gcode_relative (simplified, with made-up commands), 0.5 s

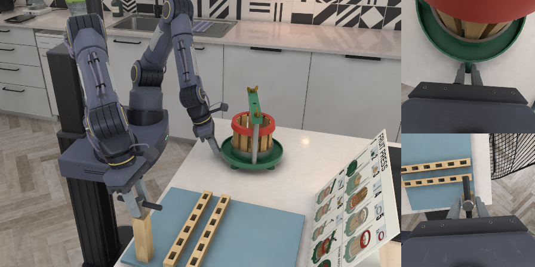R 325 -576 178, 25 -3 -97, -13 -99 0, 35. L 403 -55 33, 36 7 -93, 19 -98 1, 13. Base. Camera 643 -1261 789, -21 85 -49, 97 23 -1

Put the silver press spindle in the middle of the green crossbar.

T1 G91 G1 X-0.5 Y0.2 Z-0.9 A0.0 B0.0 C0.0 S0.0
T2 G91 G1 X0.0 Y0.0 Z0.0 A0.0 B0.0 C0.0 S0.0
